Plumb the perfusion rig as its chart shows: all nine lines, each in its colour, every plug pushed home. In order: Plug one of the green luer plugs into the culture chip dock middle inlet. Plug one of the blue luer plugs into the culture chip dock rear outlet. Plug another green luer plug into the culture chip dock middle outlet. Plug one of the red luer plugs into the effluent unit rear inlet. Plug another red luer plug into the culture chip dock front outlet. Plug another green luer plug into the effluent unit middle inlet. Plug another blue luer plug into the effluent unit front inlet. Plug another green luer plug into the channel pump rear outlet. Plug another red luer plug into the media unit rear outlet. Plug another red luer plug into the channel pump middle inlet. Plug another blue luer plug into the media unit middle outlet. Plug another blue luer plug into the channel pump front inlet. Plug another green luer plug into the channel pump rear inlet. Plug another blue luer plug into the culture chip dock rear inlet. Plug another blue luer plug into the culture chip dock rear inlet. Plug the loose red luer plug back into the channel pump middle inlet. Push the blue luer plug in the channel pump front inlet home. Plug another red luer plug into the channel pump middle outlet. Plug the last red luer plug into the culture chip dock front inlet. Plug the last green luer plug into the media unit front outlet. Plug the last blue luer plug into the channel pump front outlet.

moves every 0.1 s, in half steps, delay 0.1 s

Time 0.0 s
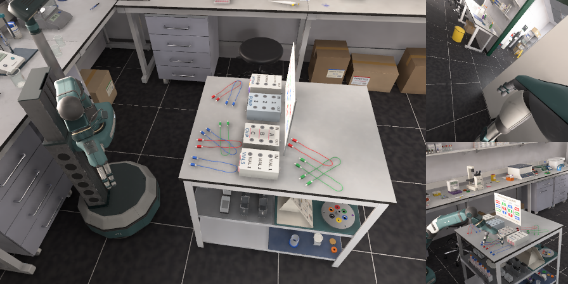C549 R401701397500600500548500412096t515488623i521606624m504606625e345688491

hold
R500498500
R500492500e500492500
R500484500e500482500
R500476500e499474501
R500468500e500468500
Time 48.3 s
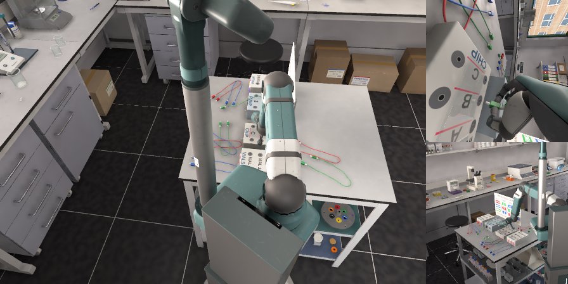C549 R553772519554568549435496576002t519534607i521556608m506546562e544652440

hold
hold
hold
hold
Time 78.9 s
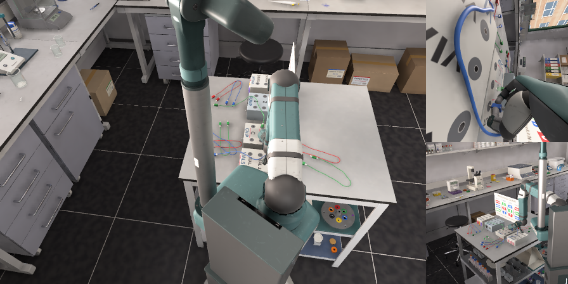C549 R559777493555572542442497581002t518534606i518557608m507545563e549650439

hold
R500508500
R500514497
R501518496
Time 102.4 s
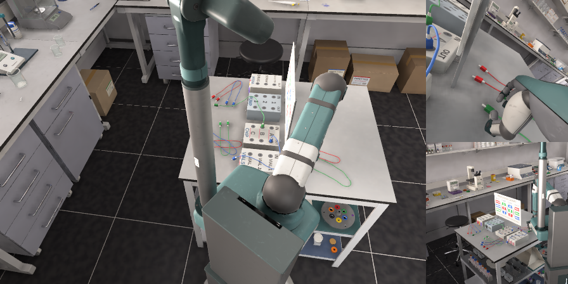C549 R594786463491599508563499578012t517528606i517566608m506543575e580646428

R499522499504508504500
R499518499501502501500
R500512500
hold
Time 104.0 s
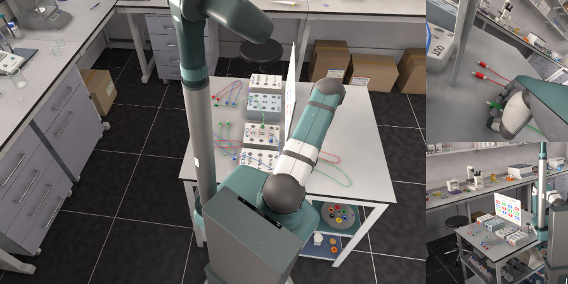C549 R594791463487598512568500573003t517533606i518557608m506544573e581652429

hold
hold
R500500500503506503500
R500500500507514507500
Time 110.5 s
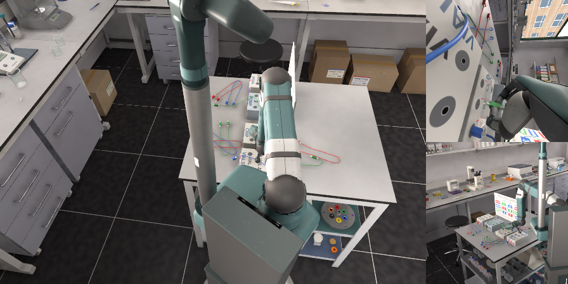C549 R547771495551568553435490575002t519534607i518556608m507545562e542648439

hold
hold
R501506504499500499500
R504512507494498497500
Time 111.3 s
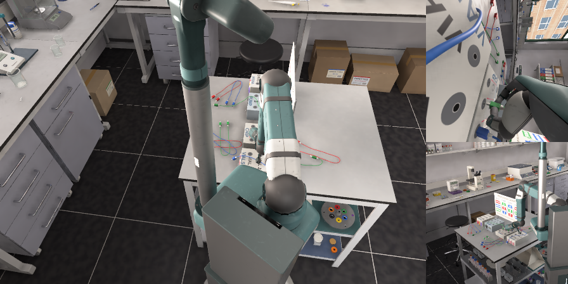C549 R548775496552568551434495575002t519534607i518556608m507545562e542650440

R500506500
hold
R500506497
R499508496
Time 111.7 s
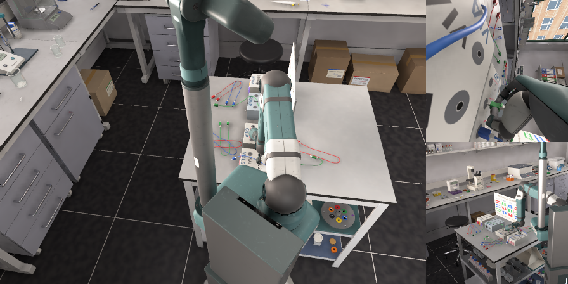C549 R548776496553568551433496574002t519534607i518556608m507545562e542651440

R499508493
R499508493
R499510490
R499510490500500500500
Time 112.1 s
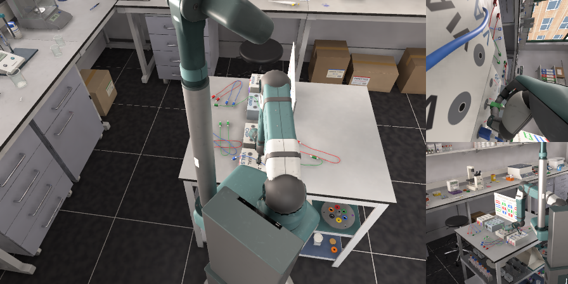C549 R548776496553568551433496574002t518534607i518556608m507545562e542651440

R499510490501498499500
R499510493503496494500
R499512493
hold
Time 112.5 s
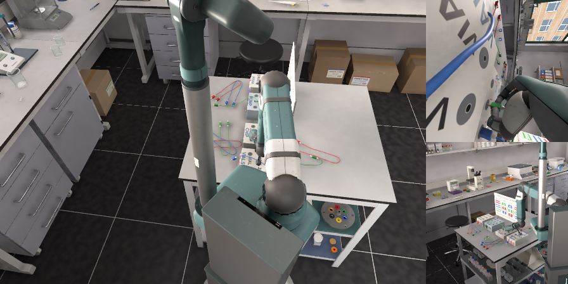C549 R548776495553566553432496573002t518534607i518556608m507545562e541652440

hold
hold
R501510499
hold
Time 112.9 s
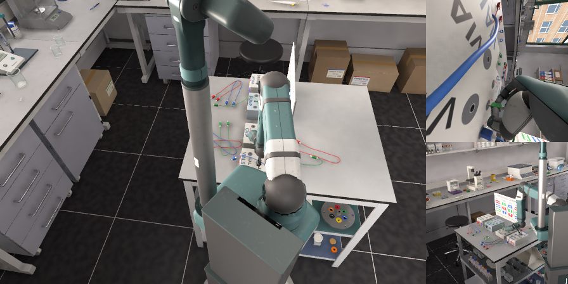C549 R548777495553566553432496573002t517534607i518556608m507545562e541652440

hold
hold
R501506499
R501500499
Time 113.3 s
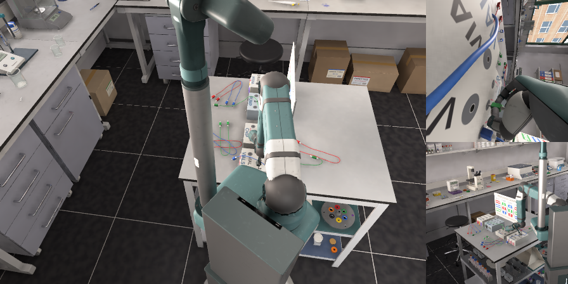C549 R548777495553566553432496573002t517534607i518556608m507545562e541652440

R503494500
R503486500499502501500
R504484504499502504500
R504488504496504504500
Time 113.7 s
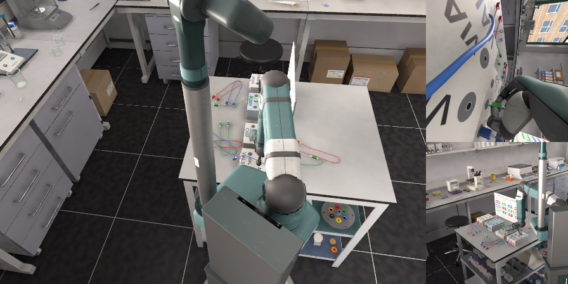C549 R548775495553566553432496573001t518534607i518556608m507545562e541650440

R503494503497502503500
hold
R500500500
hold
R500502500
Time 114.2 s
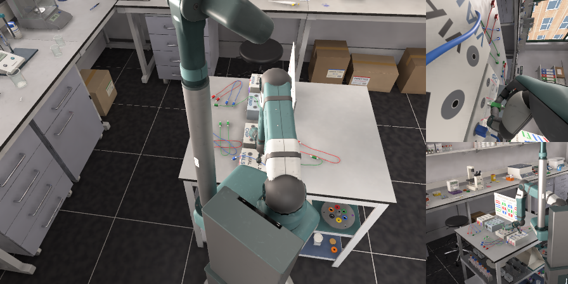C549 R548774495553568551433496574001t518534607i518556608m507545562e542648439

R499508499499500501500
R497516500497500500500
R497516500497500500500
R500512500
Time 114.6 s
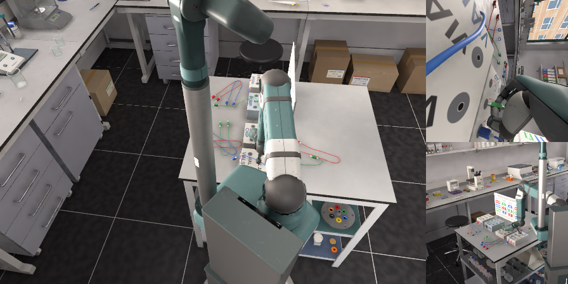C549 R548776495552569550433497574001t518534607i518556608m507545562e542650439

hold
R500506497
R500508497
R499510496
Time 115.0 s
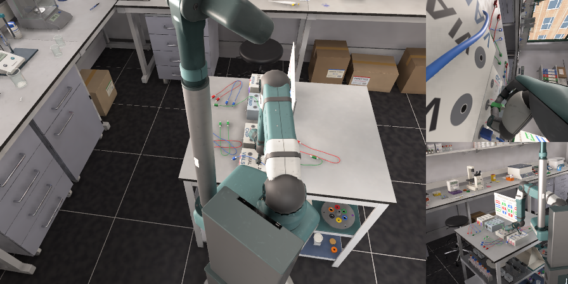C549 R548776495552569550433497574001t518534607i518556608m507545562e542650440

R499510493
R499510490
R499512490
hold
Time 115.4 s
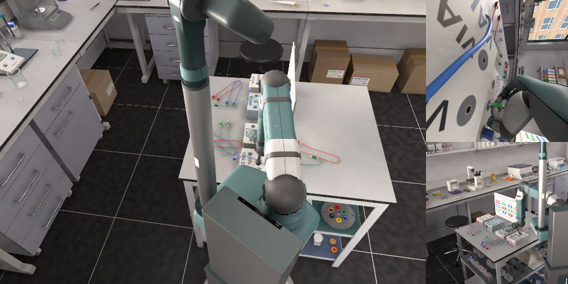C549 R548777494552569550433497574001t518534607i518556608m507545562e541651440

R503508497
R506508503
R506510503
hold
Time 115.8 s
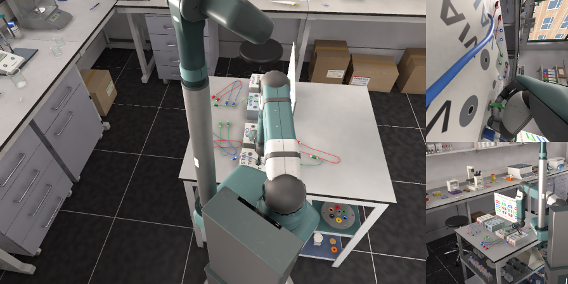C549 R548778495552569550433497574001t517534607i518556608m507545562e542651440

hold
hold
R501510499
R504514499
R504516499
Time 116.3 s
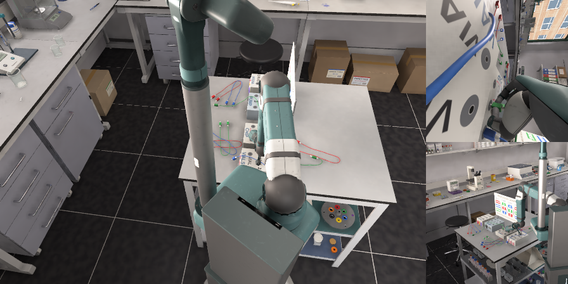C549 R548778495552569550433497574001t517534607i518556608m507545562e542652440

R503518497
R501518496
R503516494
hold
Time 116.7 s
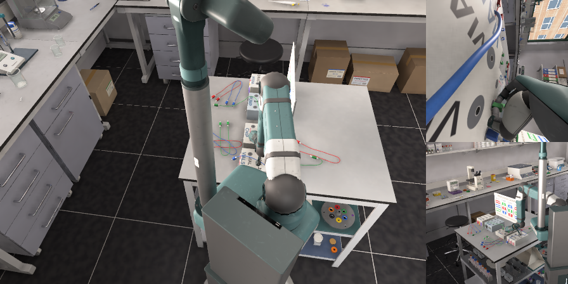C549 R548779495552569550433497575001t517534606i518557608m507545562e542653441

hold
R503508497
R501502499
hold
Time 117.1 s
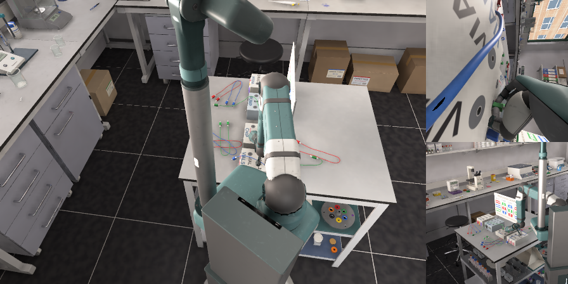C549 R548779495552569550433497575001t517535606i518557609m507545562e542653441

hold
R500500500
hold
hold
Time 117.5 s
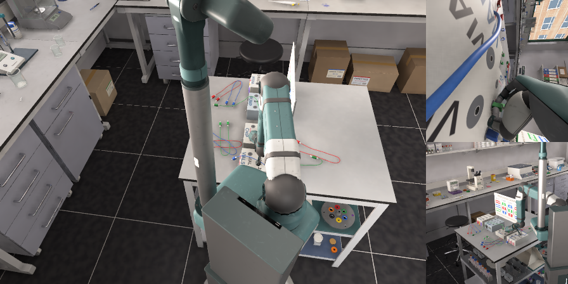C549 R548779495552569549433497575001t517534606i518557609m507545562e542653440

hold
Rt502515492i503484490
R501502499t501506497i501493497
Rt500499500i500501500
R503504497t500497501i499503500
Rt500495501i500505500
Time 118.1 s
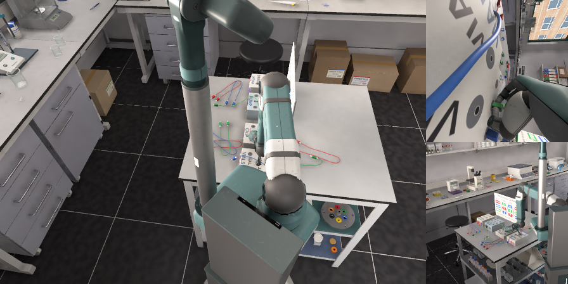C549 R548779495552569550433497575002t517534606i518557609m507545562e542653440

Rt500494500i499508499m500499504
R500500500t500496501i499507499m500499506
Rt500498500m500500506
Rt501500500m500500505
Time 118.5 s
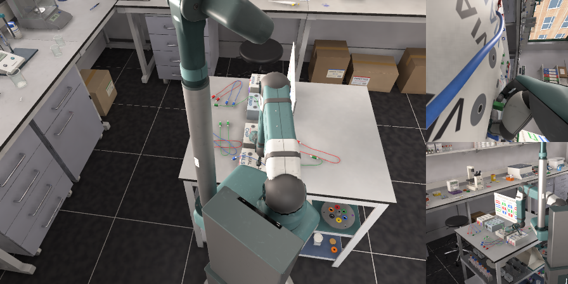C549 R548780495553569549434497575011t517528607i518565607m507544566e542653441

Ri500503500m500500508
Rt500503499i500499500m500500505
Rt500505498i500496499m499500500
Rt500507497i501493498m500500497
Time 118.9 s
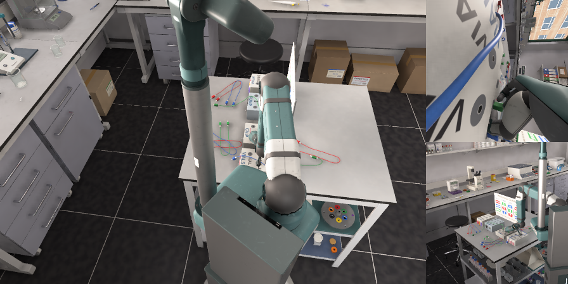C549 R548779494553569550433497575011t518529607i517567607m507543573e542653441

Rt501506498i501494498
R497496497t500500501i500500501
R494490494t498490504i498511504m500500502
R489482489500498500500t497482506i497518505m500499503
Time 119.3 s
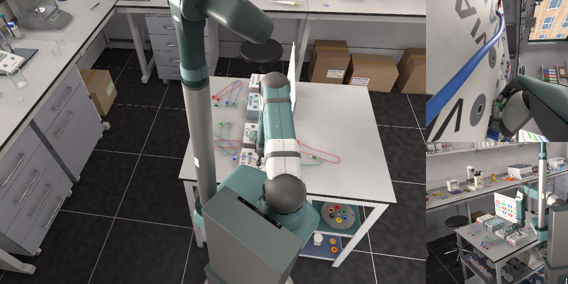C549 R548779495552569549433497575002t518535605i518561606m507543570e542653441

R483474483500496500500t497481505i497517504m500500504
R478464480500496500500t499488502i499510502
R476460478499496501500t500494501
R475454471499498504500
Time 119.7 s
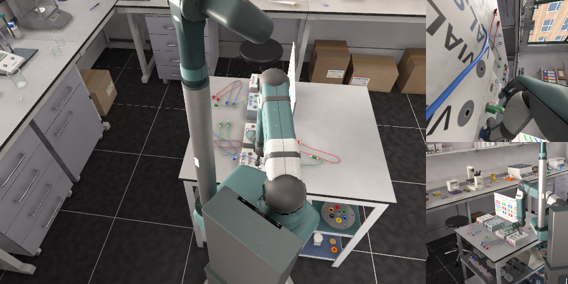C549 R545774491551569551432497573032t515515611i515580612m507543574e540647439

R475448463496500507500
R491446448493506513500
R512452432490516518500t501503496i501497496
R535460421488524520500t502512495i502488496
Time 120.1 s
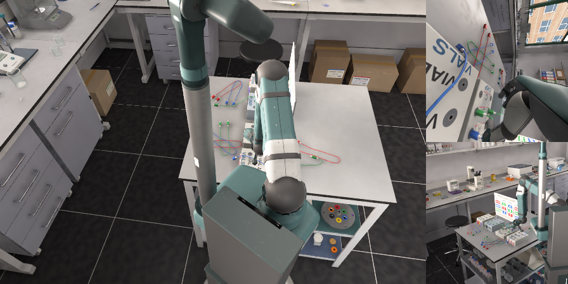C549 R540764484548573548432496573034t515513611i515581612m507543574e538636433

R549470416487530521500
R558474419488532520500t500504499i500500499
R560476424491534520500t500504498i500496498m500500498
R564480440490536518500t500499500i500496500m499500500
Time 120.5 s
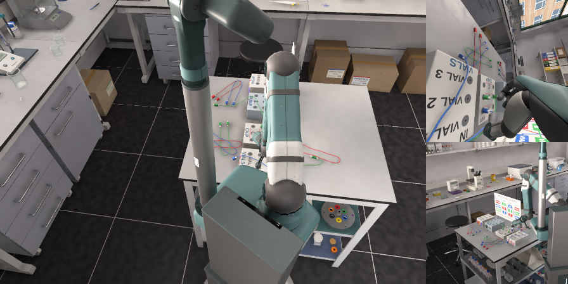C549 R549757466544584533449493586019t517523607i517571608m507543574e543625426

R568488458491536517500t500500499m500500501
R573500468493536515500t500501500i500498500m500500501
R575510468493538515500t500509498i501493497m500500498
R578514471494538514500t500501500i500499500m500501500
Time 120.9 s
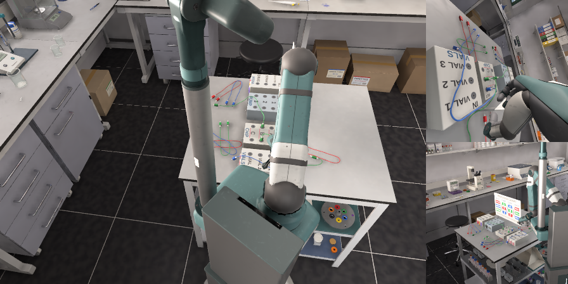C549 R561755456539591517473493596017t517524606i517568608m506543574e553619420

R580516473497538514500t500500501i499502501m500500501
R574520487497536514500
R569522508496532516500
R559524543494526517500
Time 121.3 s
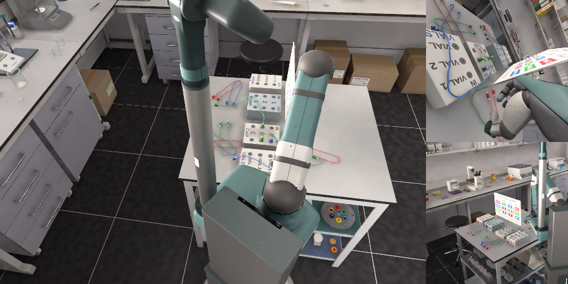C549 R576758450531595505500495600014t517526606i517567608m506543574e563621419

R544528574496522518500
R534532595497514514500
R528532606498508510500
R523536601500502506500
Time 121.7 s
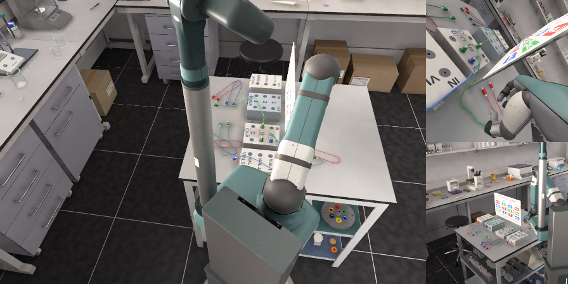C549 R585765464520598498516499599014t517526607i517568608m506543574e568626421

R517544589500498503500
R511554562
R505560534
R501550513
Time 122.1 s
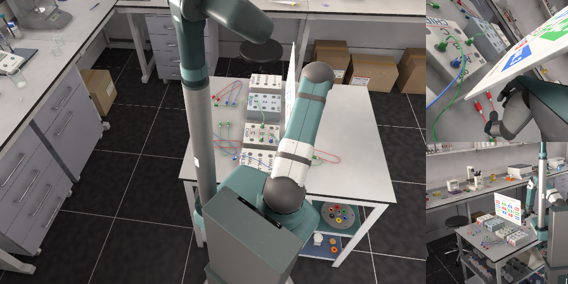C549 R589774482516599496517501599014t517526607i517568608m506543574e569638429

R500532503
R499516499
hold
hold
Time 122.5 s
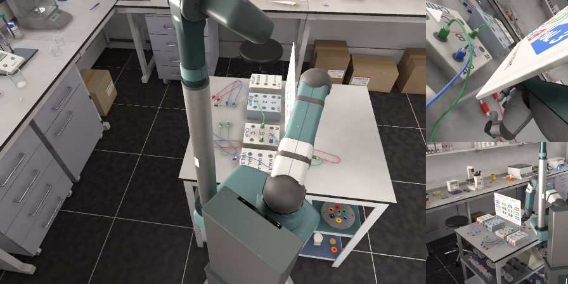C549 R590782483517599497516500599014t517526607i517568608m506543574e570645432

R500500500
hold
R500506500501502501500t500502499i500498499m500500499
R500514500501506504500t500501500i500499500m500501500
R500524500503510509500t500501500i500499500m500500499
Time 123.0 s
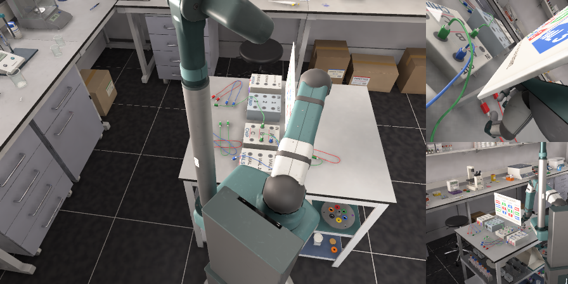C549 R590782484516599497517500599014t517527606i517568607m506543574e570645432

R499530501501514510500m500500501
R500528500501510507500
R500524500
R500518500
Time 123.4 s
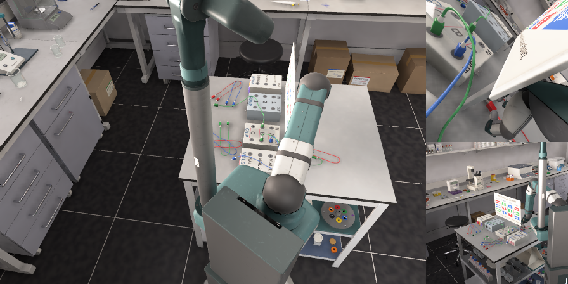C549 R589788484511599497524500597012t517528606i517567608m506543575e571650434

R500512500
hold
hold
Rt501503500i501497500
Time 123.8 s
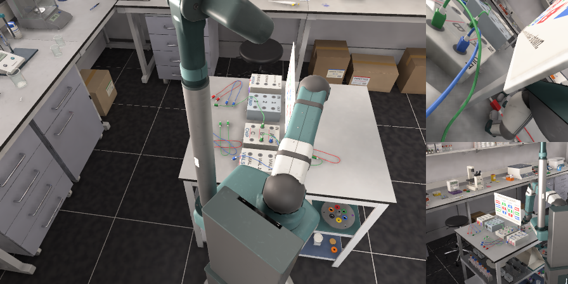C549 R589791484510599497525500597012t517528606i517567608m506543575e571653434

Rt501504500i501495500
Rt501504500
Ri500495500
Rt500502500i500495500
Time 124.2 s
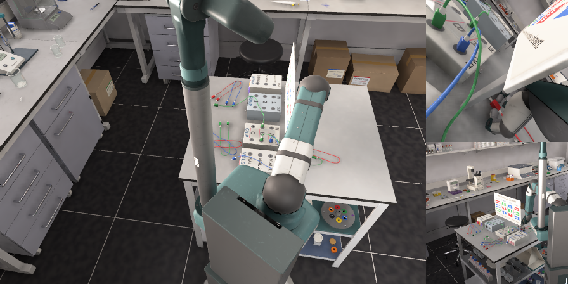C549 R589790484511599497525500597007t518531607i518563608m506543575e571653434

Rt500502500i500495500
Rt500502500i501495500
R500502500t500499499i500499499m500500499
Rm500500498
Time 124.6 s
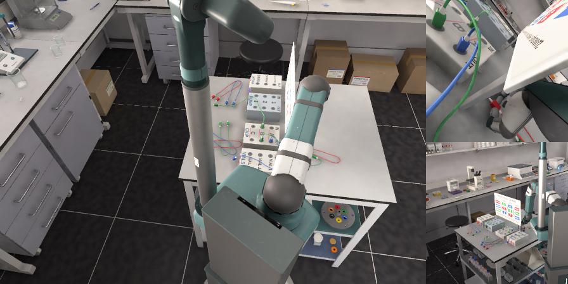C549 R589790484511599497525500597003t518533607i518558608m506543575e571653434

Rt500500499m500500497
Rt500502500i500499500m500500497
hold
hold
